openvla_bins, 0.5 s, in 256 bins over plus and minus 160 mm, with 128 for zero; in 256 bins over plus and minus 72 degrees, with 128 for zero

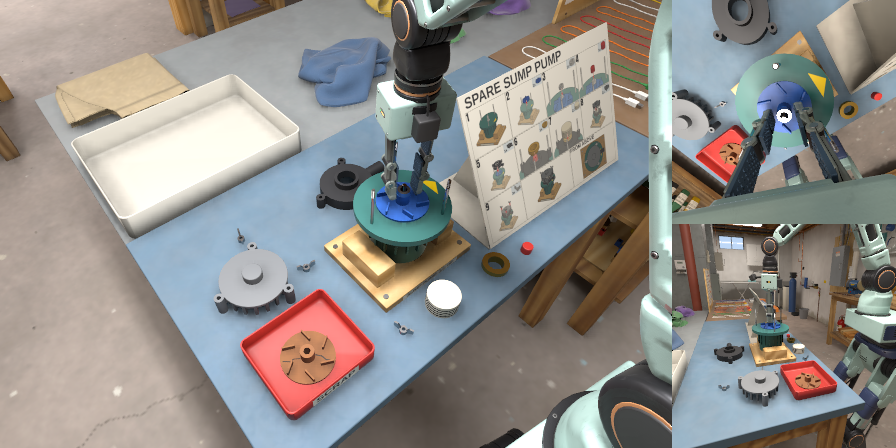R 113 -67 763, 2 64 77, 96 -23 17, 33. Base. Camera 724, -3 -65 -76

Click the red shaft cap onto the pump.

143 100 93 128 125 124 60 128 128 128
